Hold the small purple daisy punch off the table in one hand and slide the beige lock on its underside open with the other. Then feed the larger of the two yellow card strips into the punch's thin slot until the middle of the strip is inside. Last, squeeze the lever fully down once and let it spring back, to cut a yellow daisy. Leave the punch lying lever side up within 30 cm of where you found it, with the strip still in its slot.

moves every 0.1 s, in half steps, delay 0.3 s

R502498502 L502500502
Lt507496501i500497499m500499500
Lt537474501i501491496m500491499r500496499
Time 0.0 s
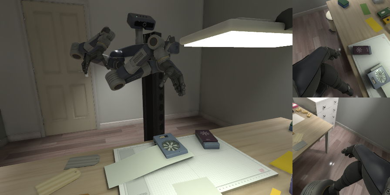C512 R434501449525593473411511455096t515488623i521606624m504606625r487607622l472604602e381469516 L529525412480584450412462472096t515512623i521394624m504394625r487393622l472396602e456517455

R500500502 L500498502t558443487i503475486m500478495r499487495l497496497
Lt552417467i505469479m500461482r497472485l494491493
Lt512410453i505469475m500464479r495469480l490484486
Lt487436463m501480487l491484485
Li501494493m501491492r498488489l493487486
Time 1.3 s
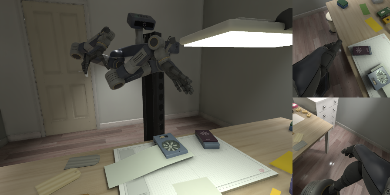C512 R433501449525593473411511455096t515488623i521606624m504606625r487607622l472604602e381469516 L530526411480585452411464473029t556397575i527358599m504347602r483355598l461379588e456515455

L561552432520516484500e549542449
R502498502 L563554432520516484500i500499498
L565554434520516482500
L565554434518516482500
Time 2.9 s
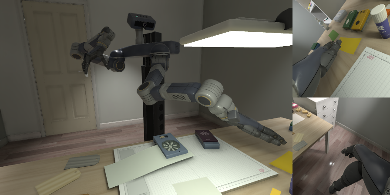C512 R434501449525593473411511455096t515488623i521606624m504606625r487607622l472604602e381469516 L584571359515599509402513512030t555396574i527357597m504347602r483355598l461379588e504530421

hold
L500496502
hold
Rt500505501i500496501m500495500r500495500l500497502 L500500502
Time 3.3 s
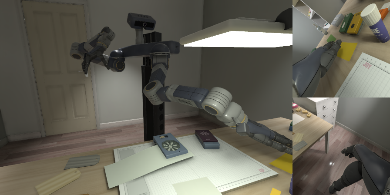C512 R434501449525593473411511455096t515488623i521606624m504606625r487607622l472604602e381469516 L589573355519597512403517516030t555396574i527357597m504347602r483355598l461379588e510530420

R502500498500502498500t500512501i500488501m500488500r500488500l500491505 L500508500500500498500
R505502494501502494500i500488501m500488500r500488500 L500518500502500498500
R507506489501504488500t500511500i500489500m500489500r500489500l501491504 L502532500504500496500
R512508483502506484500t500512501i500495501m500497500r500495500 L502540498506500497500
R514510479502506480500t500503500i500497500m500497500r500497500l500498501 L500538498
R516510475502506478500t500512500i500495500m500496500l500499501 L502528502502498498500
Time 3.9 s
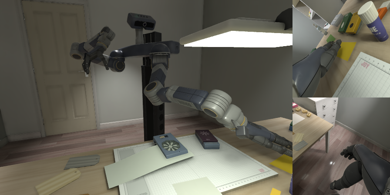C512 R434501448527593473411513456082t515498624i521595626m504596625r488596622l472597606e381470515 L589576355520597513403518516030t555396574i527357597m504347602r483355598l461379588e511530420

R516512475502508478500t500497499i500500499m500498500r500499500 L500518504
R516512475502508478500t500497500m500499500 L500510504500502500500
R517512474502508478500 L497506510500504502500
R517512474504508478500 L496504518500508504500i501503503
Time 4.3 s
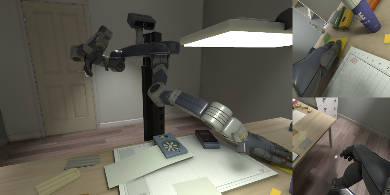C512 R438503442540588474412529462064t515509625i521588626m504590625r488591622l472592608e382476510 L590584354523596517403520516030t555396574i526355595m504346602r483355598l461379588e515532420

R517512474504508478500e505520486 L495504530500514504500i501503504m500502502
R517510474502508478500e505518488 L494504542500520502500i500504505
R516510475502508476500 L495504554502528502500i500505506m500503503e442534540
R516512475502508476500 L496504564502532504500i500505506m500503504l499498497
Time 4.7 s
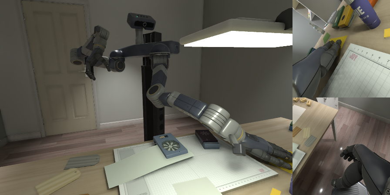C512 R442506437552581473416543467071t515504625i521590625m504590625r488591622l472592608e383480507 L589585356524596515404521519031t555396574i527354594m505345600r483355598l461379588e513535422

R517512474502508478500 L497504570502534504500i500506507
R519512474502508478500 L499506570502534502500m499503504
R519512474502508478500 L501506570502536502500i500506507
R517512474502508478500 L503506569504536504500i500507507m499504504
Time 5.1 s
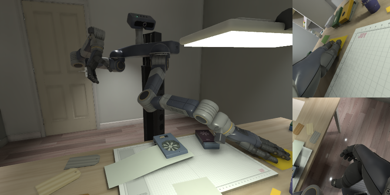C512 R446508431564572472423558474071t515504625i521590625m504590625r488591622l472592608e385485504 L588585366526596510410521538031t555396574i527354594m505346600r483355598l461379587e500543431

R518512476502508478500 L505504567504536504500i500507508
R518512476502508478500 L507506567504536504500
R519512474502508478500 L510506565504536504500
R519512474502508478500 L510506561504536502500i500507508
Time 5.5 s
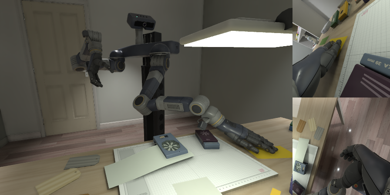C512 R450511424573561469432571479071t515504625i521590625m504590625r488591622l472592608e387491501 L589585379529596502423522561030t555396574i527355595m504346601r483355598l460379588e495551443

R519514474504508478500 L510506559504536502500
R519514474502508476500e509522493 L512506559504536504500
R519512474502508476500e509524495 L510506557504536504500i501508507
R516512475502508478500 L509506555506536503500m501502502
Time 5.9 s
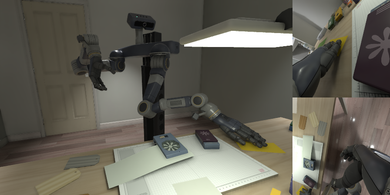C512 R455513418580548466444582485071t515504625i521590625m504590625r488591622l472592608e389498499 L590584392529596494443522579030t555396574i526356596m504347602r483355598l460379588e501562457

R518512476502508478500 L505506555506536501500
R519514474504508478500 L500506556504536502500i502507507m501501502
R519514474504508478500 L495506554504534502500i502507508
R521514474502508478500 L493506552506534501500
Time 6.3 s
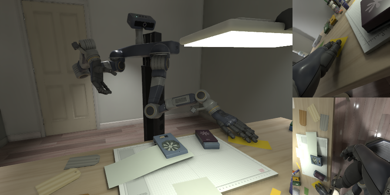C512 R460516411586533461461592491071t515504625i521590625m504590625r488591622l472592608e393505496 L593584404526596486469522593029t555396574i526357596m504348603r483355598l460379588e512568469

R518514476502508478500 L491506551506534501500m501501501
R518512476502508478500 L489506551504532500500
R519512474502508478500 L487506547504532500500
R520512476502508478500 L490506543506530501500i503507508
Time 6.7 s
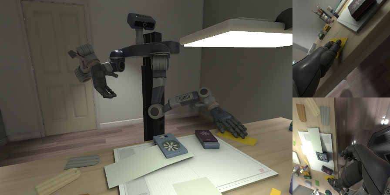C512 R464519405588521457475597495071t515504625i521590625m504590625r488591622l472592608e396509495 L592584414522596481490522597030t555396574i526356596m504347602r483355598l460379587e515569471

R518510480502506480500 L492506535506526499500
R514508483502506484500 L493504529504522498500i503508508
R509506487501504488500e508506497 L494504522504516498500
R507504495501502492500 L496504516506510499500
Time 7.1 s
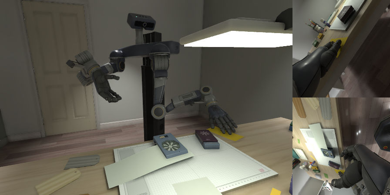C512 R468522398587505452493600498071t515504625i521590625m504590625r488591622l472592608e401516493 L589584424516596476514522597030t555396574i526356596m504347602r483355598l460379587e520568467

R502500498 Li503508508m500501500
hold
L500506504504502498500
Li504508508
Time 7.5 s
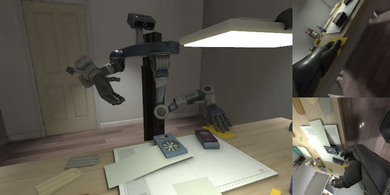C512 R470523395586499450501600499071t515504625i521590625m504590625r488591622l472592608e402518492 L588584427514596475523522595029t555396574i526356597m505347603r483355598l460379587e522568466

hold
hold
R500498504 Lm499500500l500498497
R501496506
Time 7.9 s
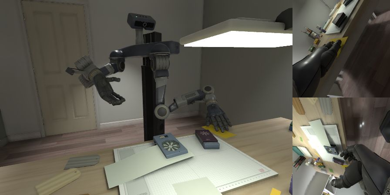C512 R470523395586499450501600499071t515504625i521590625m504590625r488591622l472592608e403518492 L588584427513596474523522595029t555396574i526356597m505348602r483355598l460378587e522568465

Lm499499500
R500500502 Lm500499500
hold
hold
L500502504i504509508
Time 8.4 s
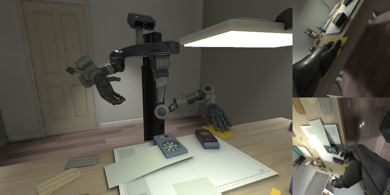C512 R470523396586499450501600499071t515504625i521590625m504590625r488591622l472592608e402518492 L588584427513596474523522595030t555396574i526356597m504347602r483355598l461379587e522568465

L500500504
L500492502i504508508
L500480498
L499468490504504498500
L498460482504510498500i500502502
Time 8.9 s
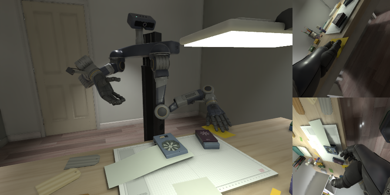C512 R470523395586499450501600499071t515504625i521590625m504590625r488591622l472592608e402518492 L588584427513596475524522595029t555396574i528358598m504347602r483355598l461379587e522568465

L492458475506516499500i497494495
L485462468508522499500i497493493
L481468464508526501500i497494494e529492489
L479476464508528501500e538504526
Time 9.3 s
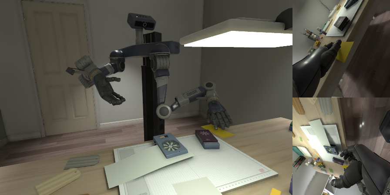C512 R470523395586499450501600499071t515504625i521590625m504590625r488591622l472592608e402518492 L588578425513596476527519594026t555396574i530364605m504347602r483355598l461379587e525566460

L477482466506528501500i499499498e544510543
L475482463506528501500e550506539
L473482463508530501500e555498532
L474480461508532501500e560488522
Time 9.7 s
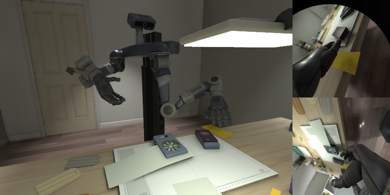C512 R470523395586499450501600499071t515504625i521590625m504590625r488591622l472592608e402518492 L584571417509598481545513589029t555396574i527357598m504347602r483355598l461378587e532564458

L472480457508534501500e563480510
L470480455510536501500e564474500
L470478455510536501500e561468490
L470478457510534503500e556462479
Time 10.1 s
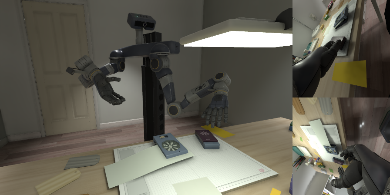C512 R470523395586499450501600499071t515504625i521590625m504590625r488591622l472592608e402518492 L579567409505599485563508577029t555396574i527357597m504347602r483355598l461378587e545564464

L470478457510534503500e551458473
L470478457508534501500e548454467
L470478457508536501500e542450460
L470478455508536501500e537444453
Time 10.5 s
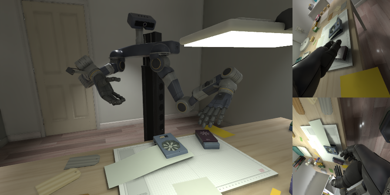C512 R470523395586499450501600499071t515504625i521590625m504590625r488591622l472592608e402518493 L571563397500600494583503555029t555396574i527357597m504347602r483355598l460378587e561554461

L470478455508534501500e531438449
L470478457510534501500e523434446
L470476457510534501500e516430441
L474478459508532501500e508430442
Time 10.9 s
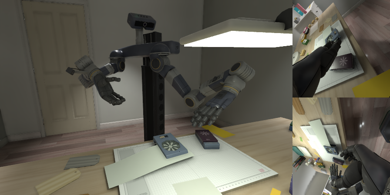C512 R470523395586499450501600499071t515504625i521590625m504590625r488591622l472592608e402518493 L565558387499600502595500530029t555396574i527357597m504347602r483355598l460378587e570542451

L477482466506528503500e501434450
L482486476504520502500e496448461
L487490485504514500500e493462473
L493494493
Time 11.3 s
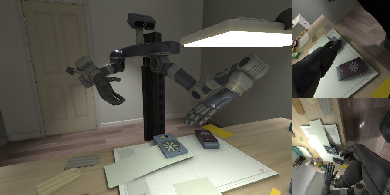C512 R470523395586499450501600499071t515504625i521590625m504590625r488591622l472592608e402518492 L559554379500600509600499508029t555396574i527357597m504347602r483355598l460378587e572530441

hold
Ll500499498
hold
Ll499498497
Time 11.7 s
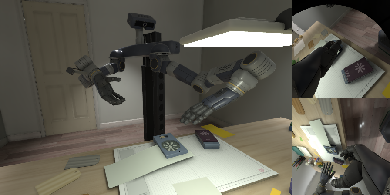C512 R470523395586499450501600499071t515504625i521590625m504590625r488591622l472592608e402518493 L556552375500599513600500496029t555396574i527357597m504347602r483355598l460378586e571521435

Ll499498497
L500498504
L499496506
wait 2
Ll500499499
Lt506503502i500502503m500501501
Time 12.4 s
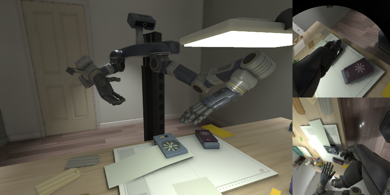C512 R470523395586499450501600499071t515504625i521590625m504590625r488591622l472592608e402518493 L556552375500599512600500497029t555396574i527357597m504347602r483355598l460379587e571522436

Lt521524515i499509511m501509508r500514512
Lt520553534i498525522m501522517r502556523l503528516
Lt494581546i497533524m502535520r506594499l513568510
Lt448592537i498526516m501535514r507588458l518579479
Lt446567520i499516508m501523508l512555459
Lt462538503m500513502r502513468l508518465
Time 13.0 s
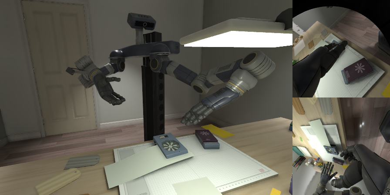C512 R470523395586499450501600499071t515504625i521590625m504590625r488591622l472592608e402518493 L556552375500599512600500497047t577428596i525372612m505361614r483389618l462392598e571522436

Lt482516497l504501485
Lt490507498r500500495l502499494
Rt500499500i500501501m500498500 Lr500499496l501500497
Rt500495500i498506501m500483494r500489498l500497501
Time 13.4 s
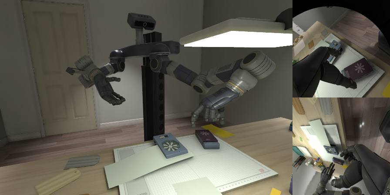C512 R470523395586499450501600499071t515504625i521590625m504590625r488591622l472592608e402518493 L556552375500599513600500497096t523508625i524394624m506392626r490460571l478461564e571522436

Rt500489500i496511500m501465479r500467487l502478502
Rt500486499i495513498m502458457r502452464l507452487
Rt500489498m502473459r503462451l507450460
Ri498504498m501488474r502482462l503471453
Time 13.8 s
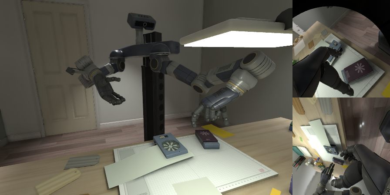C512 R470523395586499450501600499071t515501625i520594626m504580622r488584621l472590609e402518493 L556552375500599512600500497096t515512623i524394624m506394625r490460567l479461560e571522436

Rr501497481l500494467
Rm500499495l500502488
Rr500500495l501500495
Rl501500496
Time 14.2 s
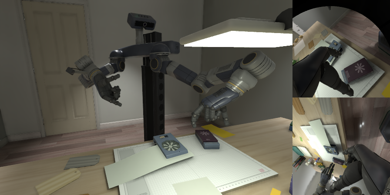C512 R470523395586499450501600499071t515489623i516605624m506545580r490540574l479537575e402518493 L556552375500599512600500497096t515512623i524394624m506394625r490460567l479461560e571522436

Rr500500498l501500498
Rr500500499l500501499
hold
hold
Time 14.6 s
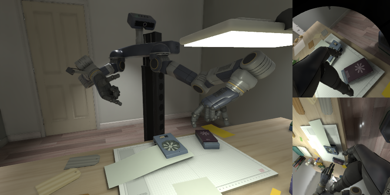C512 R470523395586499450501600499070t515488623i516601625m506544575r490540566l479539560e402518493 L556552375500599512600500497096t515512623i524394624m506394625r490460567l479461560e571522436

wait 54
Rt500513501i499492500 L500506502502502500500t500491501i500508501m500508500
Rt500516501i499488500 L498518502506502499500i500511501m500512500e499490494
Rt500514501 L498530502510500499500t500492501i500508501m500512500e497488490
Rt500507501i500496501m500500499 L500540500514500499500t500494500i500504500m500505500e486488483
Rt501520500i501482500m500500497r500501498l500500498 L498542500514500499500t500494501
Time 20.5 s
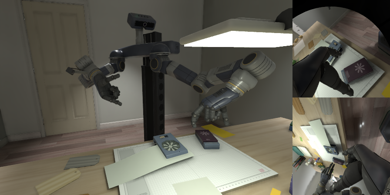C512 R470523395586499450501600499062t515494624i515598626m506544575r490540566l479539560e402518493 L556553375500599514600500496094t515508624i524399625m506398625r490460567l479461560e571521435

Rt500501500i500499500m500500499r500501500l500499500 L498538500512500499500t500486501i500506500m500504500r500500497l500499498
Ri500502499m500500501 L498532502508500499500t500497500i501500500m500502500r500500499l501500500
Rr500500501l500500501 L500524502506500499500t500491500i500503500m500506500r500500498l501500498
Rm500500501 L500516502504500500500t500506499i500499500m500499500r500500501l500500501
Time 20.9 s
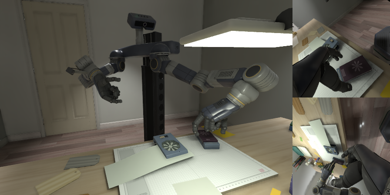C512 R470523395586499450501600499044t515507625i515587626m506544574r490540566l479539559e402518493 L556561375501597523600500496080t515500624i523406626m506406625r490460567l479461560e569520432

Rt500498500 L500510502502500500500
Ll500500501
Lt500503500
L500498504500500500500t500495500i500503500m500504500
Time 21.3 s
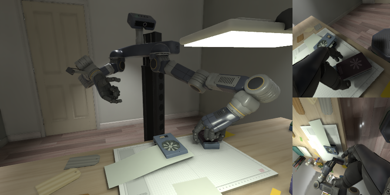C512 R470523395586499450501600499046t515505624i515589625m506544575r490541566l478539560e402518493 L556567375501596529600500496068t515493625i524408626m506410625r490460565l479461559e565519429

L500498504t500487500i500511500m500512500
hold
Lt500488500i500510500m500512500
Lt500490500i500511500m500512500
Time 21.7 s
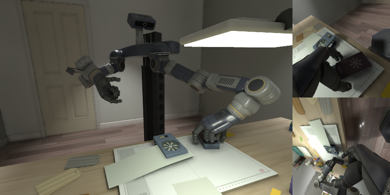C512 R470523395586499450501600499048t515504625i515589625m506544575r490540566l478539560e402518493 L556568375501596529600500496075t515498624i524408626m506408625r490460566l479461560e565519428

Lt500502500i500512500m501500500
Lt501486498i499506499m500506498r500500499l500500499
Lt502467493i499511498m500512496r500500497l500500497
Lt504453485i498516495m499519493l501500497
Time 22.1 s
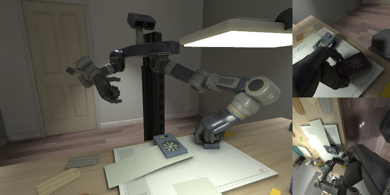C512 R470523395586499450501600499048t515504625i515589625m506544575r490540566l478539560e402518493 L556568375501596529600500496052t515487624i524420626m506420626r490460566l479461560e565519428

Lt504456486i498519496m499520494r500500497
Lt505455485i498523495m499523493r500500497l501499498
Lt504456485m500524493l501499498
Lr500500497l500500498
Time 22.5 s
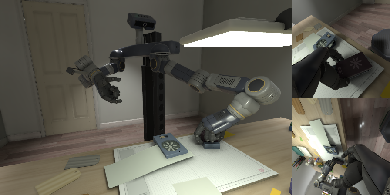C512 R470523395586499450501600499048t515504625i515589625m506544575r490540566l478539560e402518493 L556568375501596529600500496049t515485624i524421626m506421625r490460563l479461557e565519428

Lr500500497l500500498
hold
Lr500499497l500499498
hold
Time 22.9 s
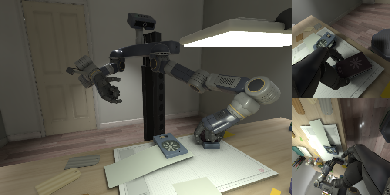C512 R470523395586499450501600499048t515504625i515589625m506544575r490540566l478539560e402518493 L556568375501596529600500496049t515485624i524421625m507421625r490460560l479460554e565519428

hold
L498488504t505456484r499499499l500499499
L498478504
L498466504
L496456504502496500500r500498499
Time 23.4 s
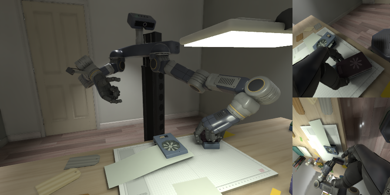C512 R470523395586499450501600499048t515504625i515589625m506544575r490540566l478539560e402518493 L556568375501596529600500496049t515485624i524421625m507421625r490459557l479459552e565519428

L491450505506492503500e510476501
L485450507510486503500e516472504
L479458510514478503500e515486508
L473466511516474504500
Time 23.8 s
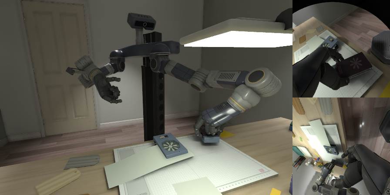C512 R470523395586499450501600499048t515504625i515589625m506544575r490540566l478539560e402518493 L555559375500595531600501499049t515485624i524421625m507421625r490457556l478458551e567516429

L469474511518470506500
L467474511518470506500
L469474513520470506500
L469474513520468506500
